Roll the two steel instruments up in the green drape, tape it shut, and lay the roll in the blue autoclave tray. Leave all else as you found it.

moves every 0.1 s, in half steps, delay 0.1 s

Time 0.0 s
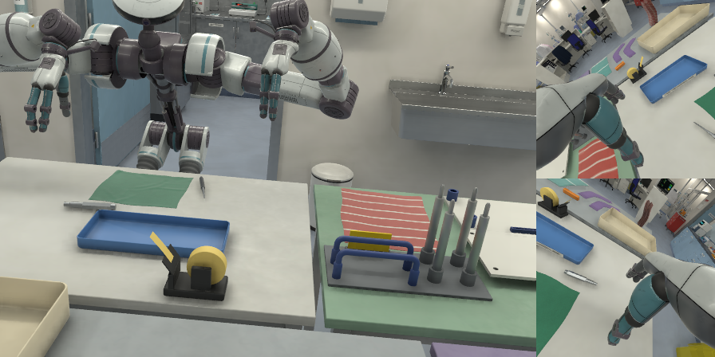C523 R361607579500600500490500400119t521486652i530630654m506630655e259584644 L507585576500600500509500600119t522514652i530370654m506370654e565599675

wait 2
B499498502
B499496504
B498494507
B498492508
B497489510
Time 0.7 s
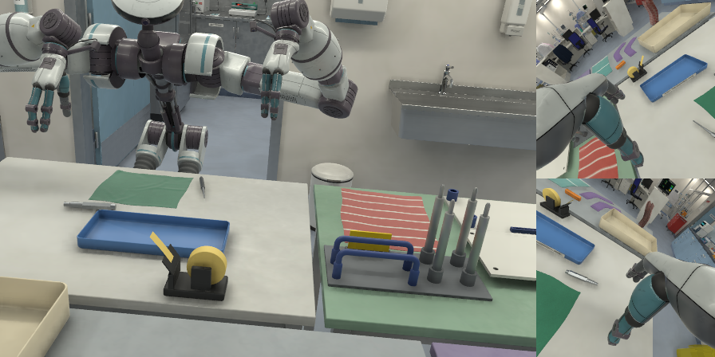C523 R362607579500600500492500400119t521486652i530630654m506630655e259584643 L508585579500600500508500600119t522514652i530370654m506370654e564599679

B496487512
B496486514
B495484516
B495482518
B494480520
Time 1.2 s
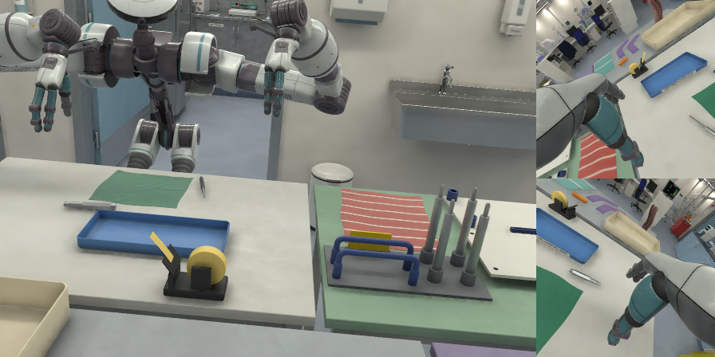C523 R363607580500600500497500400119t521486652i530630654m506630655e256584638 L509585588499600500502500600119t522514652i530370654m506370654e559599691

B494478522
B493477524
B493475525
B493473526
B492472528
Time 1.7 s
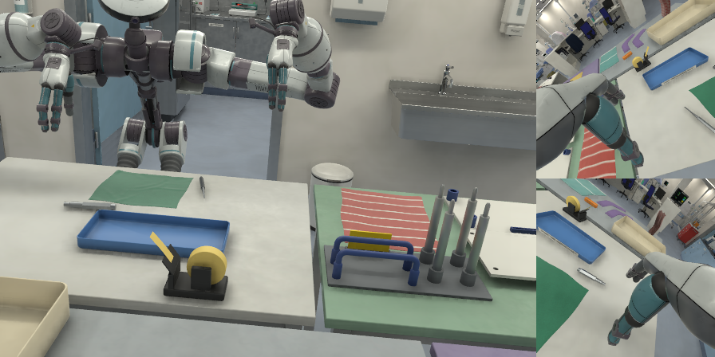C523 R366607582500600500506500400119t521486652i530630654m506630655e254584630 L510585603499600500493500600119t522514652i530370654m506370654e551599710

B492470530
B492469531
B491467532
B490466534
B490465535
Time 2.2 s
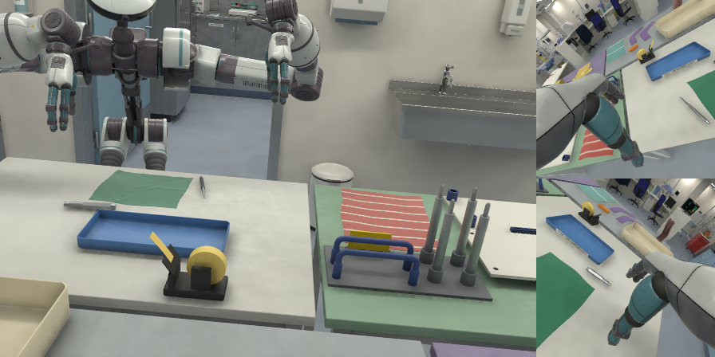C523 R368607585500600500518500402119t521486652i530630654m506630655e252584619 L509585622499600500481500598119t522514652i530370654m506370654e537599734

B491464536
B490463536
B490462538
B490462539
B490461539
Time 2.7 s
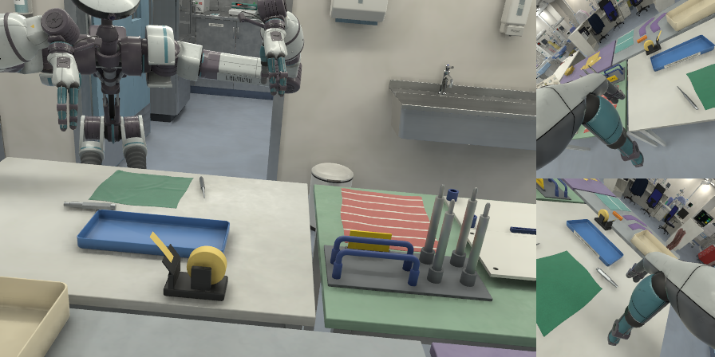C523 R371607588500600500532500405119t521486652i530630654m506630655e251584606 L506585646500600500468500595119t522514652i530370654m506370654e518599760

B489460539
B489459540
B489459541
B489459541
B489459541
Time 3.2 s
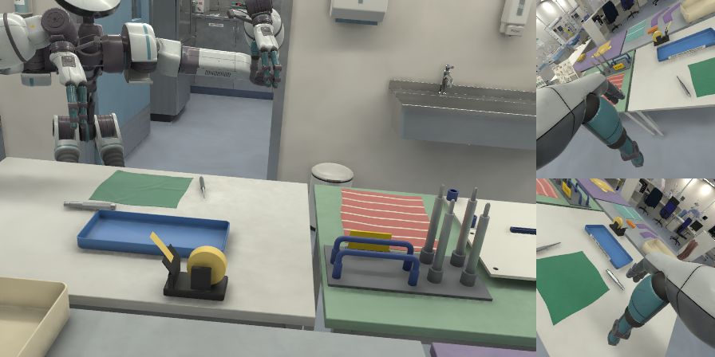C523 R374607593500600500547500412119t521486652i530630654m506630655e252584592 L497585672500600500452500588119t522514652i530370654m506370654e492599784

B489459541
B489458541
B489458541
B489459541
B489460541
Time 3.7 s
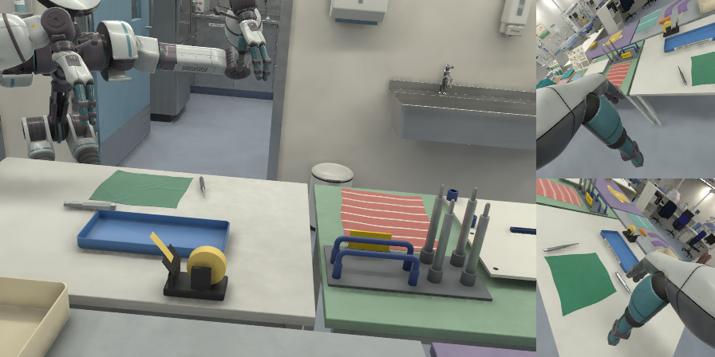C523 R375607597500600500559500419119t521486652i530630654m506630655e255584578 L486585693500600500441500580119t522514652i530370654m506370654e463599805

B489460540
B490460539
B490461539
B490462538
B490462537
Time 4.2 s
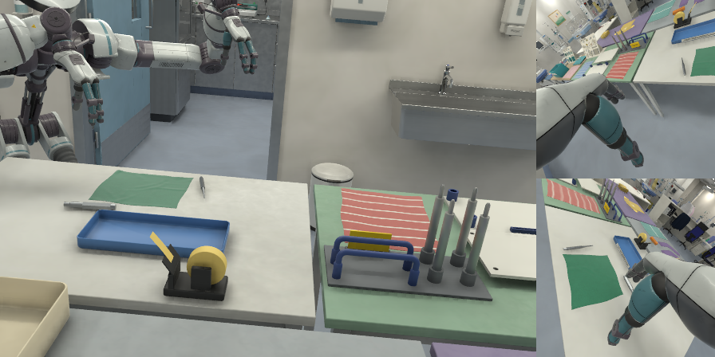C523 R376607602500600500570500429119t521486652i530630654m506630655e261584565 L472585713500600500429500571119t522514652i530370654m506370654e433599821

B490463536
B490465536
B490466535
B491467533
B491468531
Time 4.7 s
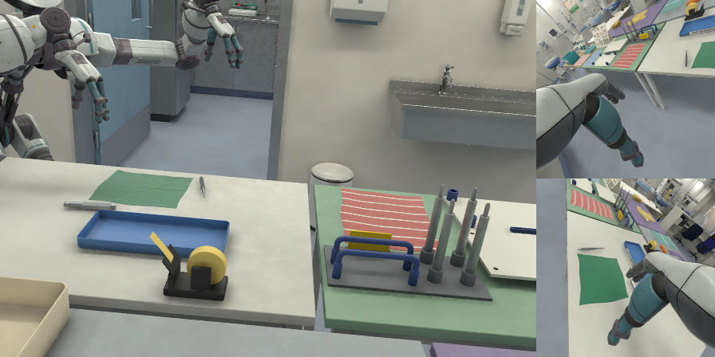C523 R377607607500600500580500440119t521486652i530630654m506630655e267584555 L455585730500600499420500560119t522514652i530370654m506370654e403599830

B492469530
B492471529
B492472528
B493474526
B493476524
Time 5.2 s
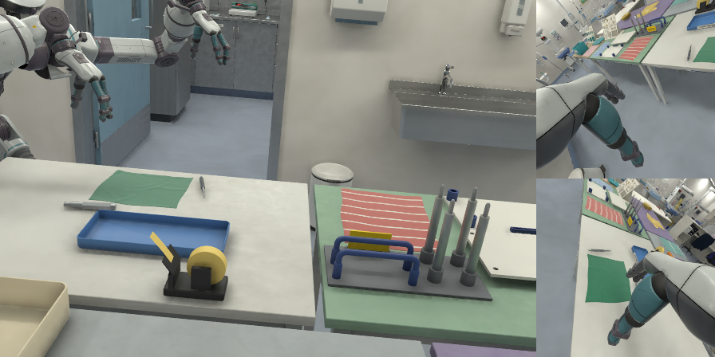C523 R376607610500600500586500448119t521486652i530630654m506630655e273584547 L442585741500600499414500551119t522514652i530370654m506370654e379599835

B494478522
B494479521
B495481519
B495483517
B495485515
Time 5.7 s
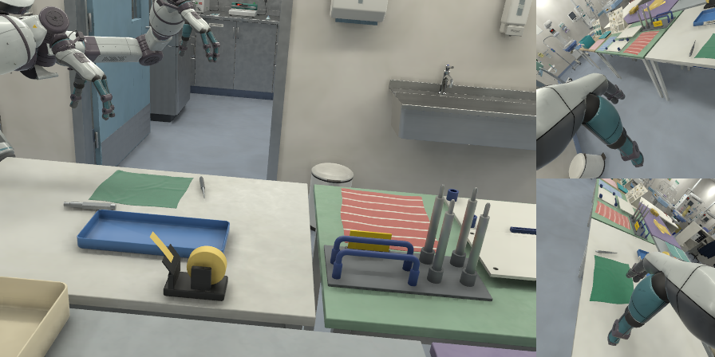C523 R376607612500600500589500454119t521486652i530630654m506630655e278584541 L433585747500600500411500545119t522514652i530370654m506370654e362599837

B496487514
B497489511
B497490509
B498492507
B499495506
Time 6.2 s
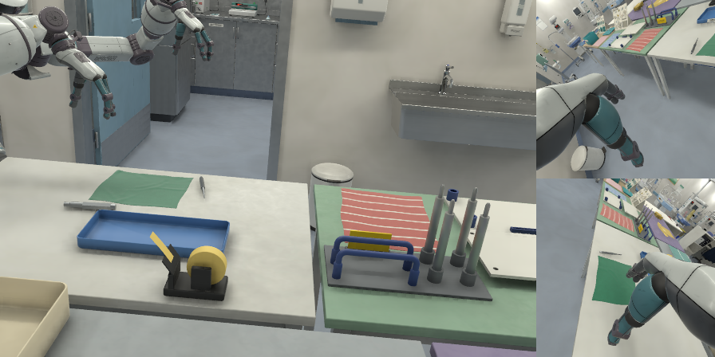C523 R376607614500600500591500458119t521486652i530630654m506630655e280584539 L427585750500600500409500542119t522514652i530370654m506370654e352599838

B499497503
B499499502
B500497503
B500492508
B499485513
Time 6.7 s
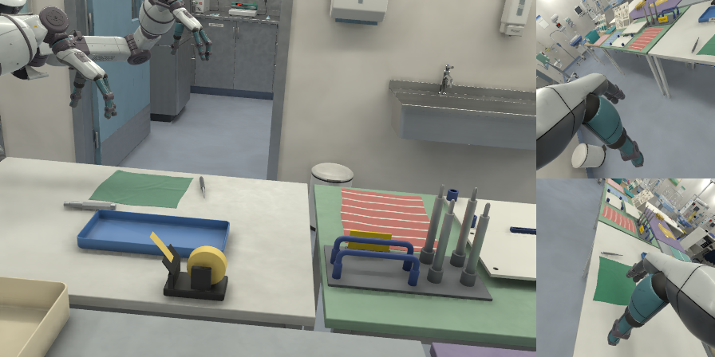C523 R376607615500600500591500459119t521486652i530630654m506630655e282584538 L425585752500600499408500540119t522514652i530370654m506370654e349599838

B499480519
B499475523
B500472527
B500469530
B500466533
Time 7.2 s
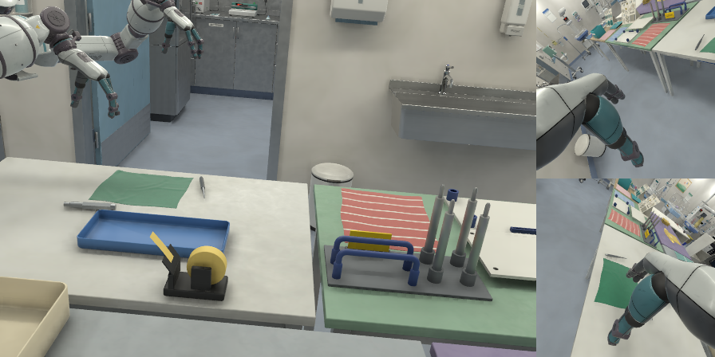C523 R378607615500600500595500468119t521486652i530630654m506630655e291584530 L414585757500600499405500532119t522514652i530370654m506370654e331599836

B499464535
B499463535
B499464534
B500465533
B500468532
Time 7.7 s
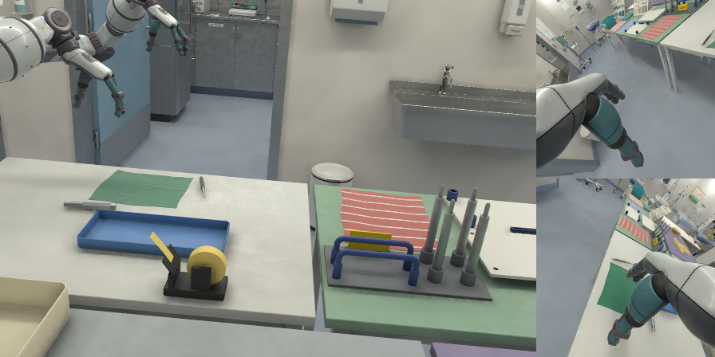C523 R380607617500600500598500480119t521486652i530630654m506630655e305584522 L398585762500600500402500519119t522514652i530370654m506370654e305599829

B500470529
B499474525
B499478521
B499483517
B500489511
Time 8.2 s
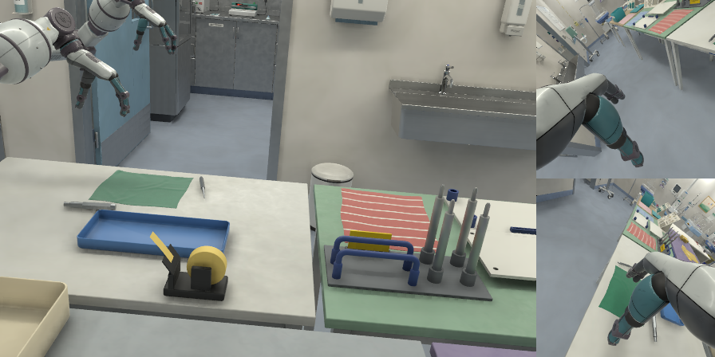C523 R382607618500600500599500490119t521486652i530630654m506630655e316584517 L386585764500600500400500510119t522514652i530370654m506370654e288599823

B500495505
hold
hold
hold
hold
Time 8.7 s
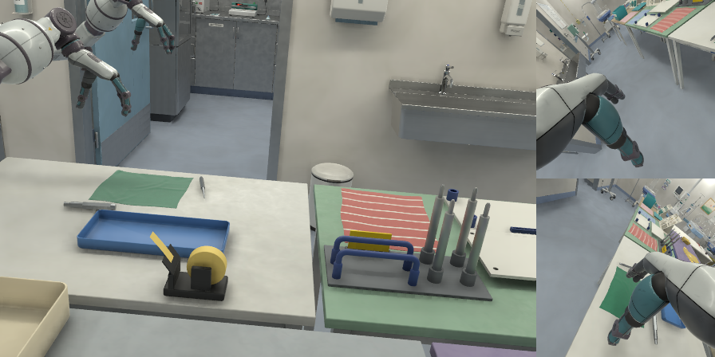C523 R383607619500600500600500490119t521486652i530630654m506630655e317584517 L386585765500600500400500510119t522514652i530370654m506370654e287599823

hold
hold
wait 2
Li499500500m500510500
Li496500500m500536493
Li493500499m501563468
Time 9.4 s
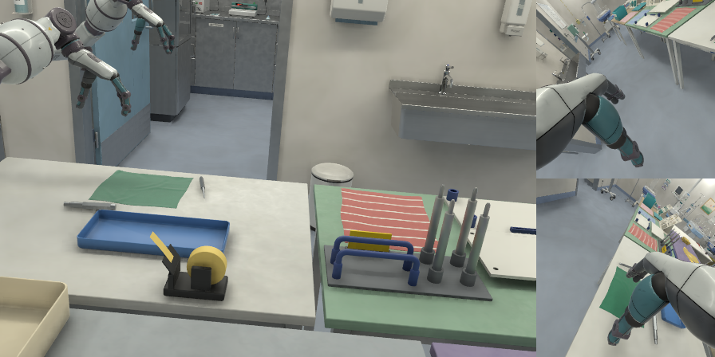C523 R383607619500600500600500490119t521486652i530630654m506630655e317584516 L386585765500600500400500510119t522514652i529370654m506377654e287599823

Li493500499m502558448
Lm503535450
hold
hold
Lm500501496
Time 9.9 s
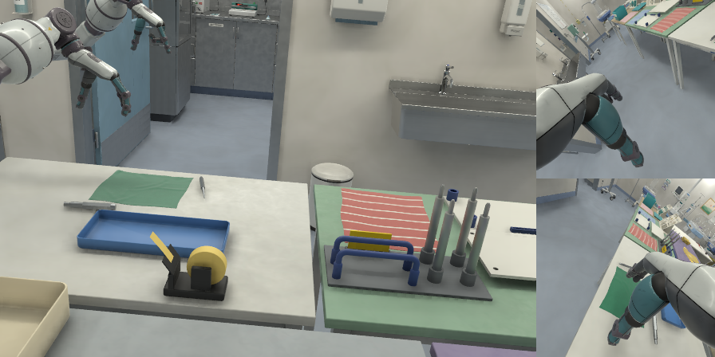C523 R383607619500600500600500490119t521486652i530630654m506630655e317584516 L386585765500600500400500509085t522514652i522371653m509445595e287599823

hold
hold
Ri498500500m500488500
Ri495500500m500458491
Ri493500499m501433464
Ri494500499m503442446
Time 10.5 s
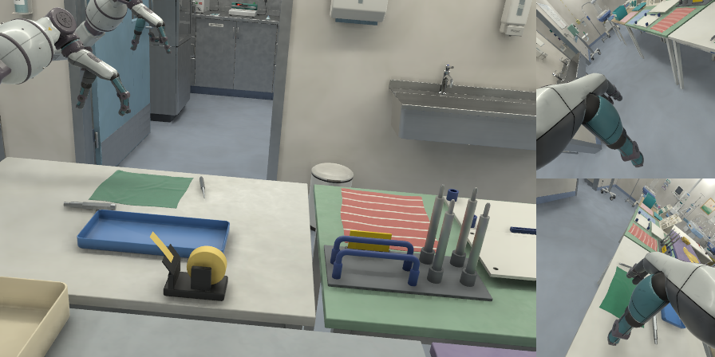C523 R383607619500600500600500490107t521486652i526629653m506599650e317584516 L386585765500600500400500510085t522514652i522371653m508446593e287599823

Rm501470455
Rm501494477
Rm501498490
hold
hold
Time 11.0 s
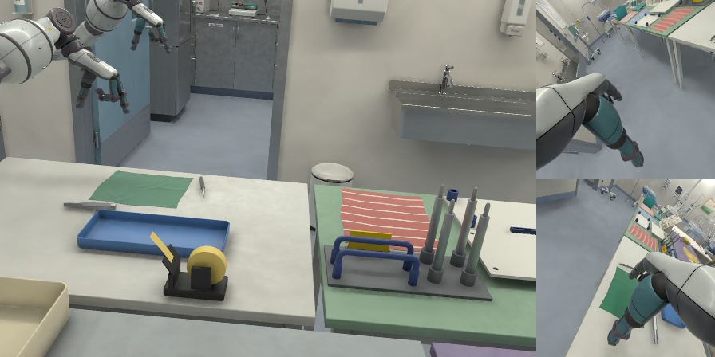C523 R383607619500600500600500490085t521486652i522629653m508555595e317584516 L386585765500600500400500510085t522514652i522371653m508446593e287599823

R502508481500486500500t500503501i500490502 L518514460500498500500t500497501i500510502
R505518465500474500500t500506501i500487502m500500499 L537528420500496500500t500494501i500513502
R509526451500470500500t500509501i500486501 L549534399500494500500t500491501i500514501
R509526451502468501500t500510500i500489500 L549532399t500490500i500511500
R507520455503468499500t500510500i500489500 L544532404502496501500t500490500i500510500
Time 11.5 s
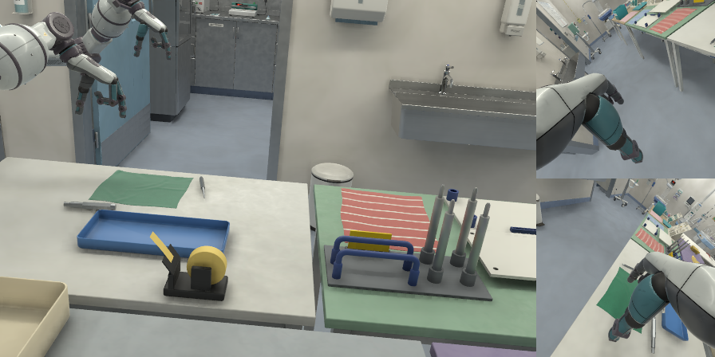C523 R384611611500600499600500508069t522494653i522614654m509554593e307589508 L394591748500600499400500506070t522506653i522386654m508446593e306608813

R506520459503468499500t500510500i500489497 L541532406503494499500t500490500i500510497e581522445
R507520457502468501500t500510500i501489491 L542534405501494498500t500490500i501511491e561500458
R507522455502468501500t500510500i502490486 L544534404500496500500t500490499i502510486e560498455
R505522456500468500500t500510495i502492485 L543532406500496500500t500490495i502509485
R507522457501470498500t501511487i502492490 L544534404498496499500t501489488i502509490
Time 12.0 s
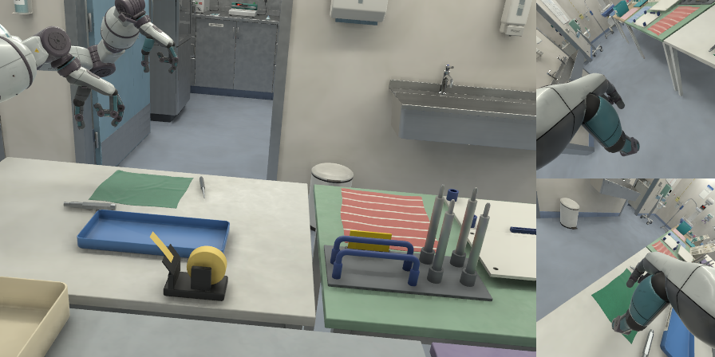C523 R386616600500600499593500538044t522510653i524595642m509554593e295594500 L405599722499600500400499502044t522490653i523404642m508446593e326611798

R507522457503470499500t502510483i501497495e461508480 L545534406499494497500t502489482i502509495
R507522455502468501500t502509485i501497499e464506481 L545534406501494498500t501491486i501509499
R507520457502468501500t501509492i500496500 L543532406501496498500t501492492i501505500
R507522457500470500500t500504497i500496500 L544532404501496498500t500491497i500503500
R507522457500470500500 L544534404500494500500t500491499e550510424
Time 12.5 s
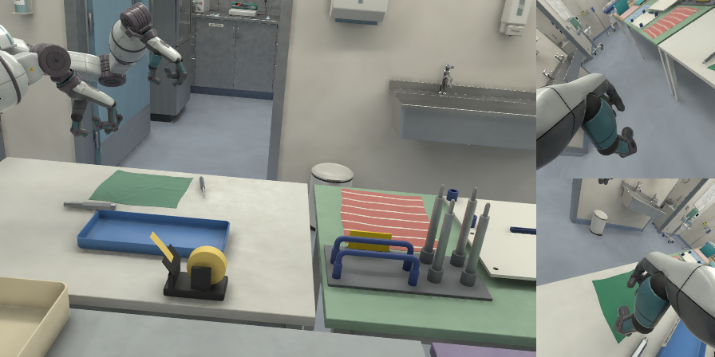C523 R387623587500600500576500565023t524527634i525587635m509554593e286597496 L418609694500600500400500497021t524472634i526417635m508446593e343616777

R508520458500468500500t500500499 L543534406t500500501i500502499e546508424
R507522457502468501500t500502500 L543532406499496497500t501497498i502509497m500500498e542508423
R507522457502468501500t500501500i500498500 L543534406499494497500t500501499i500501500m500500501e539510419
R507522457500470500500t501505499i501495498m500500497 L546532405499494497500t500498500m500500501e538508418
R507522457500470500500t500502500i500501500m500501500 L546534405499496497500t500498501m500500501e534506417
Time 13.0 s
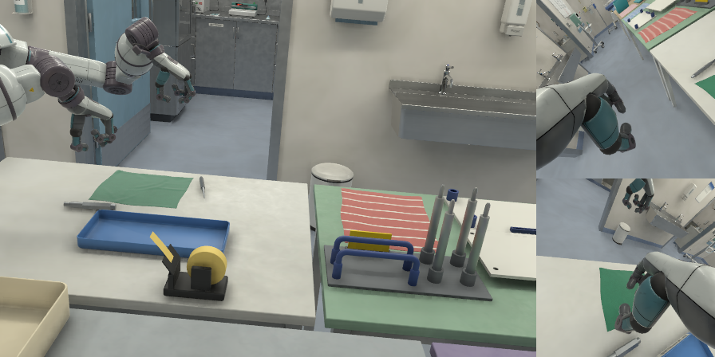C523 R389628577500600501556499583021t524528633i525585635m509554593e284600495 L429617670499600500400499492014t524468632i526421634m508446593e355618755

R507522457499468502500i500502500m500500501 L543534406501496498500e530504415
R508520458500468500500 L543532406499494497500i500499500e527502413
R508520458500468500500 L546532405499494497500e524502410
R507522457497470501500 L546532405499496497500e521498411
R507524457497470501500 L545534406499496497500e518496409
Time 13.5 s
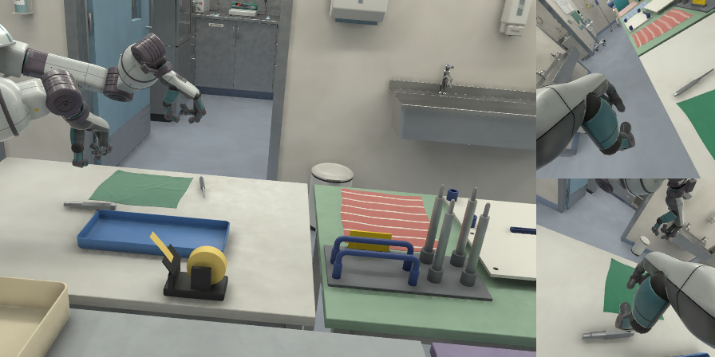C523 R391634564500600500526499597019t524530633i525586635m509554593e286603497 L442627642499600500401499487014t524466633i526418635m508446593e362618730

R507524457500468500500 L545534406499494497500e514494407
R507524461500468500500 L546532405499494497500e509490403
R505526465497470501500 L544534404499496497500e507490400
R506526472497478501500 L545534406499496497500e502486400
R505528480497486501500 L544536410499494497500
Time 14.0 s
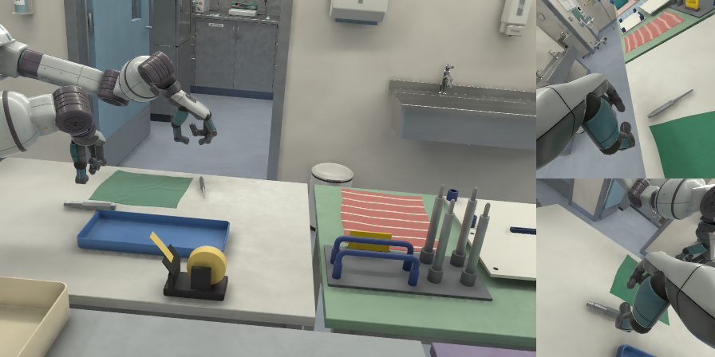C523 R392641554501600501501499600019t524530633i525586635m509554593e291605499 L452635618499600501401499483014t524466633i526418635m508446593e364614703

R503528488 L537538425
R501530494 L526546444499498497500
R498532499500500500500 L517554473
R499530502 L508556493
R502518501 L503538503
